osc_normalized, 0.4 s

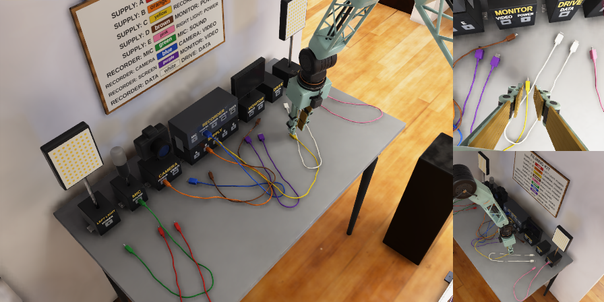R 835 -224 70, 17 -5 -98, -29 -96 0, 28. Base. Camera 211 726 1168, 49 -46 -74, -72 -69 -4

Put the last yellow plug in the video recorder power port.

[0.031, 0.006, -0.208, -0.004, 0.005, 0.159, 0.68, 0.000, 0.000, 0.000]
